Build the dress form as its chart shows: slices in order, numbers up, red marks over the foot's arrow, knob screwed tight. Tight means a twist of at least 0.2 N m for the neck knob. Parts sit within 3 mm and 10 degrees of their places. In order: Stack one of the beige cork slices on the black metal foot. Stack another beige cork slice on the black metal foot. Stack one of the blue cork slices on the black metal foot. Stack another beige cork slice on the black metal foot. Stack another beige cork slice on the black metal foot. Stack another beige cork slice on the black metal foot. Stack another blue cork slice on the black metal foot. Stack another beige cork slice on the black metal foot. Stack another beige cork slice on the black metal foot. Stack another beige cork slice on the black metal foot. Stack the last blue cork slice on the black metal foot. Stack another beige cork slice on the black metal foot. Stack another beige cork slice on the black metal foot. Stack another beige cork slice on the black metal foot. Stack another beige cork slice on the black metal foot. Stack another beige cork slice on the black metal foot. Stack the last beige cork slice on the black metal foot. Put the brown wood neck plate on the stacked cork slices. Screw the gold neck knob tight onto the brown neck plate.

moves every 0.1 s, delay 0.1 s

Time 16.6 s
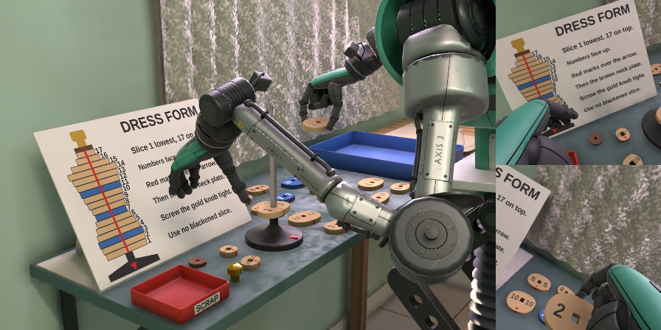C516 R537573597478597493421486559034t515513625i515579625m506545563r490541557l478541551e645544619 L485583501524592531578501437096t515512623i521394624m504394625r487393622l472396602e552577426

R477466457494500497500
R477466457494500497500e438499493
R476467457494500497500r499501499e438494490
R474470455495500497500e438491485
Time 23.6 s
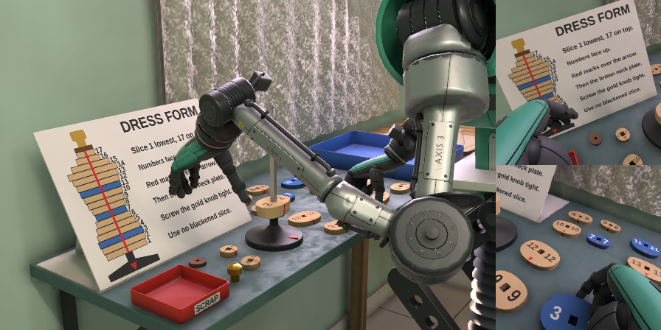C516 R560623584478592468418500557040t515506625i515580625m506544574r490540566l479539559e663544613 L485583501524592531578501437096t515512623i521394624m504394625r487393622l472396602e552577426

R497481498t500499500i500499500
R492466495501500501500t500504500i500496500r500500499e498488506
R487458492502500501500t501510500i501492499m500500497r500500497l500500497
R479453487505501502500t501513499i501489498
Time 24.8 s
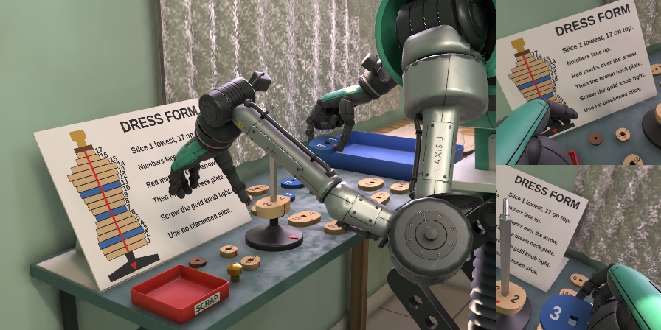C516 R537577571471594482420486559037t515509624i515577625m506544566r490540559l479540553e638548618 L485583501524592531578501437096t515512623i521394624m504394625r487393622l472396602e552578426

R474449485493501496500e446493498
R472451482492501496500e444489494
R469457478492501496500m500501499r500501499l500501499e443487489
R465470473e444489484
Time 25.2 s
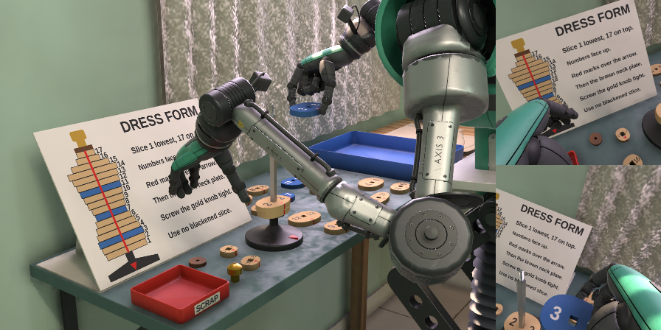C516 R527557564474593474421495561037t515509624i515577625m506544563r490541557l478541551e617545617 L485583501524592531578501437096t515512623i521394624m504394625r487393622l472396602e552577426

R463483470e448491480
R468495473t500512500r500502499
R477501480
R488502489
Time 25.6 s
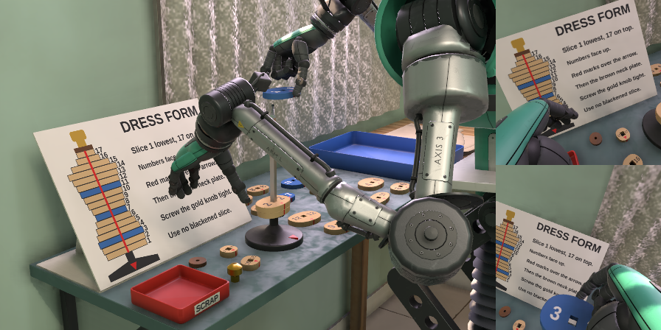C516 R513549553477592470421500561038t515509624i515577625m506545563r490542556l478542551e597541610 L484583501524592531578501437096t515512623i521394624m504394625r487393622l472396602e552578426

R496501496
hold
hold
hold
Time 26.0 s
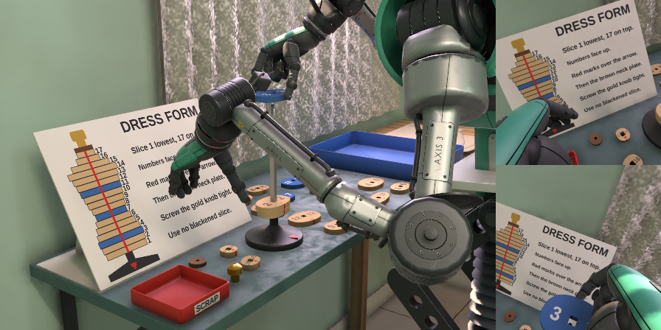C516 R510549550476592470421500561038t515508625i515577625m506545563r490543556l478542551e593541607 L485583501524592531578501437096t515512623i521394624m504394625r487393622l472396602e552578426

R499503501
R499506501
R499510501
R500513501
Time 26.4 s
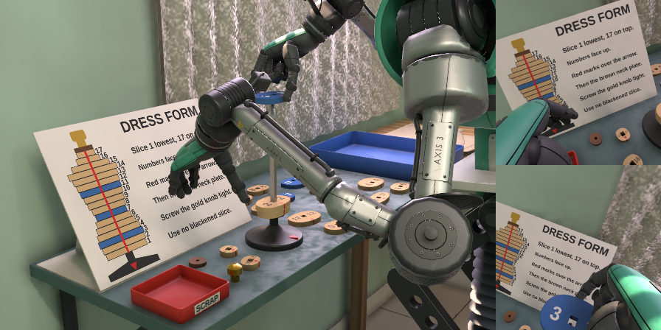C516 R510551551476592469421500561038t515508625i515577625m506545563r490543556l478542551e594542608 L485583501524592531578501437096t515512623i521394624m504394625r487393622l472396602e552578426

R500516501
R500518500
R500519500
R500521500
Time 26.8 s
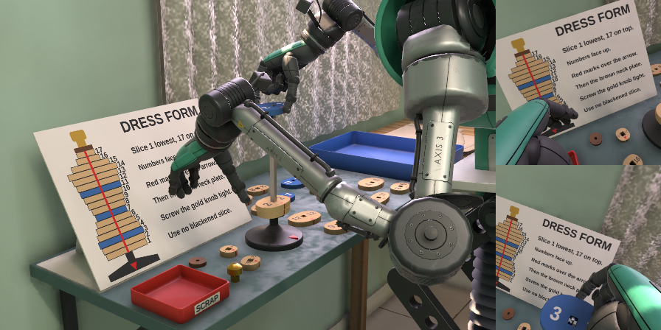C516 R510558551476592470421500561038t515508625i515577625m506545563r490543556l478542551e596546608 L485583501524592531578501437096t515512623i521394624m504394625r487393622l472396602e552578426

R501531500
R501542500e514514500
R501548500
R500548500
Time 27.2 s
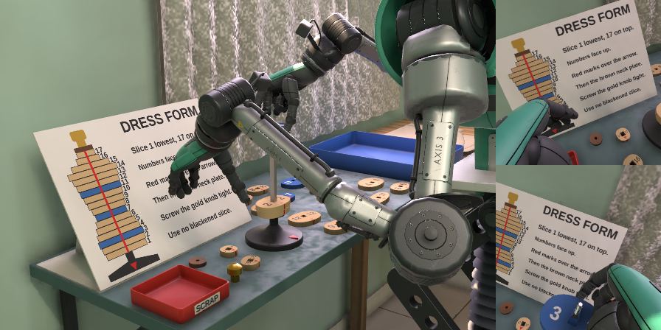C516 R509569551476592470421500561037t515509625i515578625m506545563r490543556l478542551e600550607 L484583501524592531578501437096t515512623i521394624m504394625r487393622l472396602e552578426

R500549500
R500549500
R501549500e511515495
R501545499
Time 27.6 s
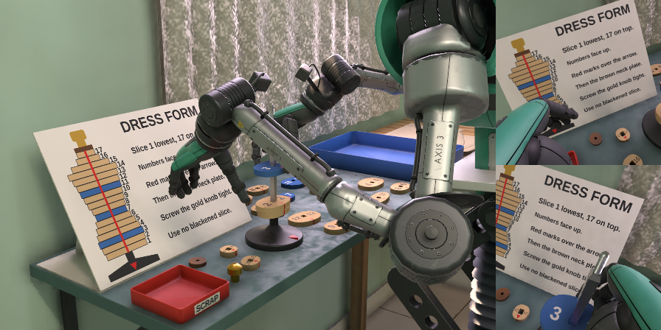C516 R509588551476592470421500561038t515509625i515577625m506545563r490543556l478542551e605557605 L485583501524592531578501437096t515512623i521394624m504394625r487393622l472396602e552577426

R501531499
R500515499
R500504500
R500500500500499500500
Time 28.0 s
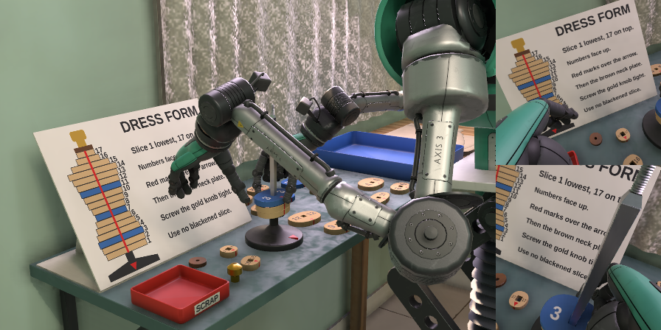C516 R509602551476592470421500561037t515509625i515578625m506545563r490543556l478542551e607561604 L485583501524592531578501437096t515512623i521394624m504394625r487393622l472396602e552577426

hold
R500500500
hold
Rt500506500i500494500
R500501500t499500500i500499500
Rt500499500i500501500
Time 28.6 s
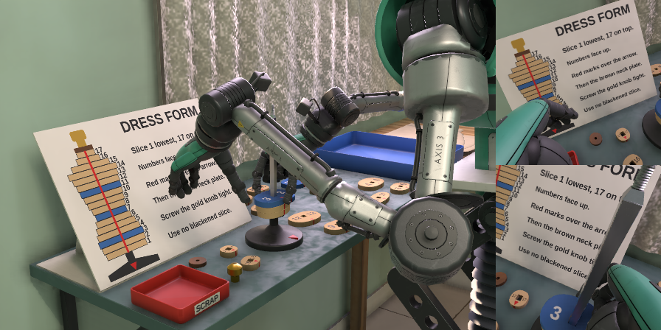C516 R509602551476592469420500561038t515509625i515578625m506545563r490543556l478542551e608561604 L485583501524592531578501437096t515512623i521394624m504394625r487393622l472396602e552577426

R500500500t500498500i500501500
R502496501t500498500i500502500
R504491504t500497500i500503500
R509486512t500496500i500509500m500499504r500498504l500499503
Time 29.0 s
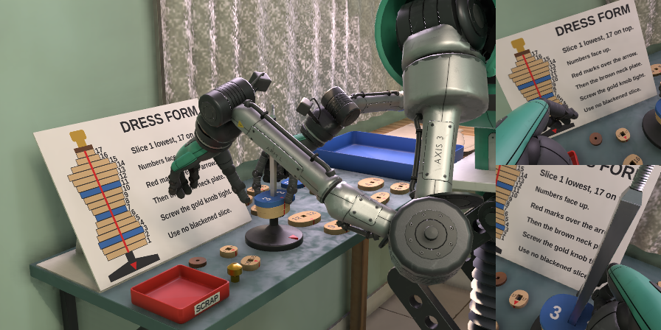C516 R510601551476592469420500561042t515506625i515581625m506545563r490543556l478542551e608561604 L484583501524592531578501437096t515512623i521394624m504394625r487393622l472396602e552577426

R516483522t500498500m500499506
R524484531499500500500t500501500i500505500m500500506r500498507l501498506e530484522
R530488539498500499500t500501500m500500506l500499503e540480525
R533492543497500498500m500500505l500500503e547478524
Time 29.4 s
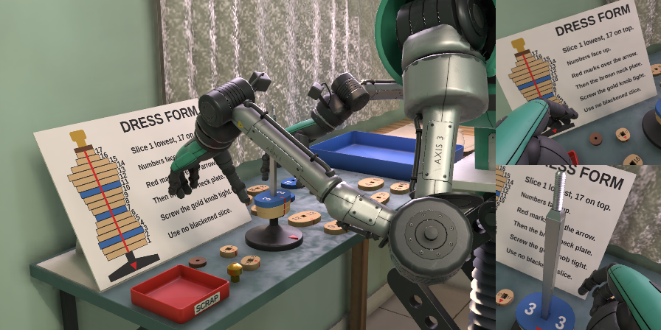C516 R517595560476592469421500561047t515504625i515589625m506544569r490541561l478540555e615557610 L484583501524592531578501437096t515512623i521394624m504394625r487393622l472396602e552577426

R534496545495500496500m500499504r500500502l500500502e550476520
R534498545494499495500r500500502
R534500546493499495500m500500501l501499502
R535503545494499495500m500500501r500500502l501499502
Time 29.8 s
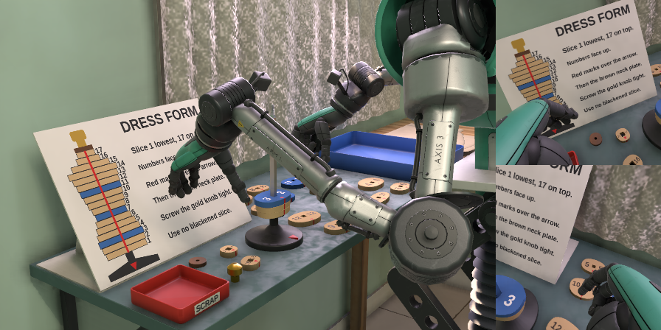C516 R533593580482591462420509560046t515504625i515589625m506543574r490541565l478540558e639545619 L485583501524592531578501437096t515512623i521394624m504394625r487393622l472396602e552577426

R535504545494500496500
R535506545496500497500
R535507545497499498500
R535509544499499499500
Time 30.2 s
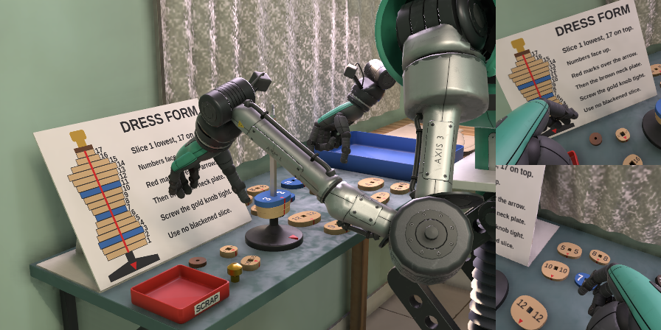C516 R545595595485589457421515559046t515504625i515589625m506543574r490541566l479539560e653537619 L485583501524592531578501437096t515512623i521394624m504394625r487393622l472396602e552577426

R535511543501499501500
R535513542503500502500
R535516541505500503500
R534518541506500504500
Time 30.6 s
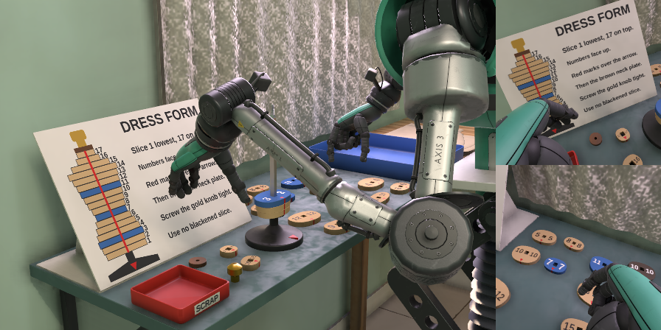C516 R559599613484589458420513559046t515504625i515589625m506543574r490541566l479539560e666528616 L485583501524592531578501437096t515512623i521394624m504394625r487393622l472396602e552577426

R533521540506499505500
R532524538506499504500
R529527535505500504500
R523528527504500503500
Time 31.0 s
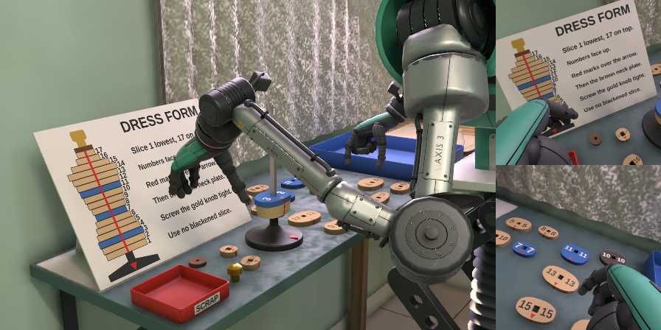C516 R572608629479592466419503559046t515504625i515589625m506543574r490541566l479539560e673523613 L485583501524592531578501437096t515512623i521394624m504394625r487393622l472396602e552577426

R515526518
R508519509
R503509504
hold
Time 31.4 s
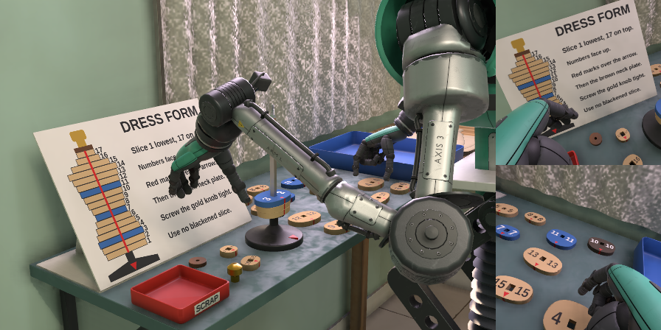C516 R577617636477592468419500559046t515504625i515589625m506543574r490541566l479539560e672525613 L485583501524592531578501437096t515512623i521394624m504394625r487393622l472396602e552577426

hold
hold
hold
R500507500i500497500
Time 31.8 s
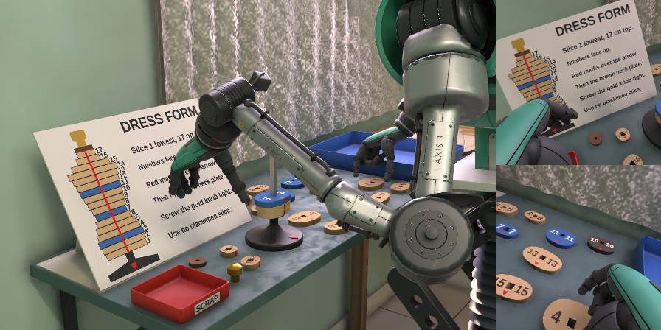C516 R577617635477592468419500559046t515504625i515589625m506543574r490541566l479539560e672525613 L485583501524592531578501437096t515512623i521394624m504394625r487393622l472396602e552577426

R500514500500501500500t500503500i500495500
R500514500i500495500
R500507501i500495500
R500503500t500502500i500495500
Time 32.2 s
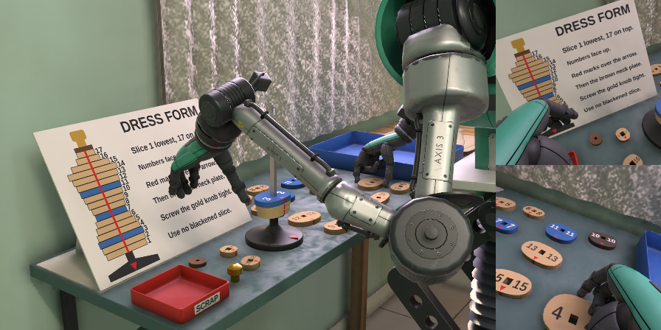C516 R577622636477592468420500559042t515507625i515584625m506543574r490541566l479539560e671528614 L485583501524592531578501437096t515512623i521394624m504394625r487393622l472396602e552577426

Rt500502500i500495500
Ri500495500
R501499499t500502500i500495500
R499491498t500503500i500495500
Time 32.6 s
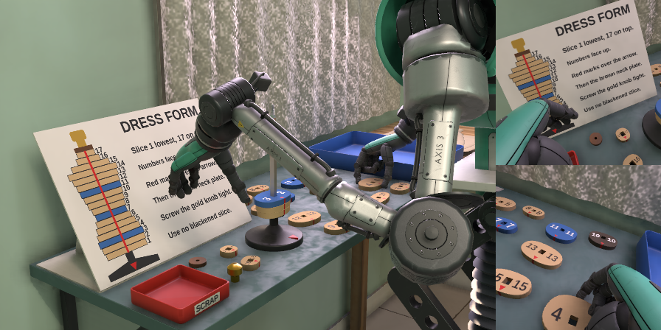C516 R577622636476592469420500559038t515508625i515580625m506543574r490541566l479539560e671528614 L485583501524592531578501437096t515512623i521394624m504394625r487393622l472396602e552577426

R496482496t500500499i500499500
R489472487t500505500i500495500m500500499r500500499l500500499
R482468477t501510500i501491499m500500497r500500497l500500497
R474468467501500500500t501511500i501489499l501500497
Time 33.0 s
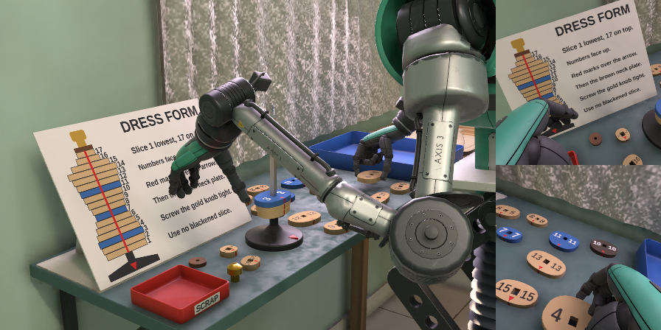C516 R573613631477592468419500559037t515509625i515578626m506543573r490541565l479539559e673524613 L485583501524592531578501437096t515512623i521394624m504394625r487393622l472396602e552577426

R470471462503500501500t501513499i502487498m500500497r500500497
R467473459503500502500i501487498m500500497r500500497l501501497
R467474458503501502500m500500497
R467474458503501502500i501488498m500500497r500500497l500500498e484512507
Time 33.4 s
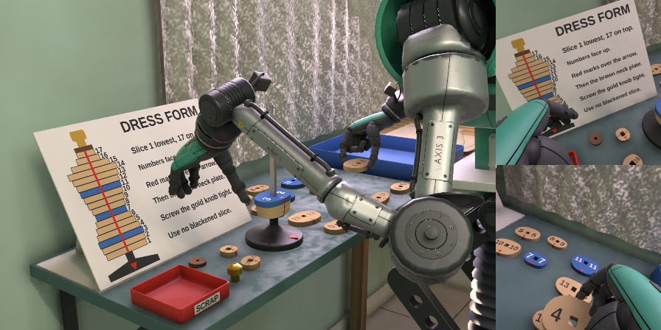C516 R562603617476593472419497559036t515509625i515577625m506543570r491540562l479540555e672524614 L485583501524592531578501437096t515512623i521394624m504394625r487393622l472396602e552577426

R468474458503501502500m500500497r499500497l500500498
R468471460
R469469461501500501500m500500497r500501497l500501498
R470466463
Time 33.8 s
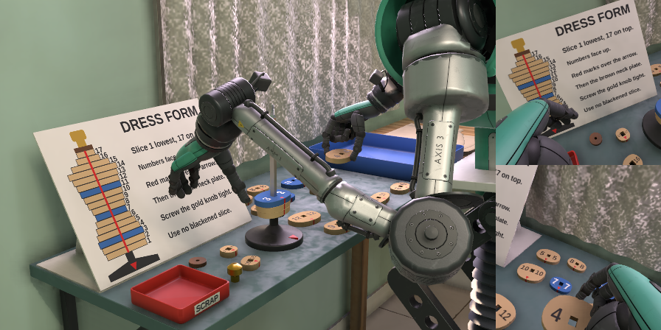C516 R550592601473593475420493560036t515509624i515577625m506543566r490540559l479540553e665530617 L485583501524592531578501437096t515512623i521394624m504394625r487393622l472396602e552577426

R472464464
R473462465499500499500m500501498r499501499l500501499e458513508
R473460466498501499500e454509508
R474459467498501499500
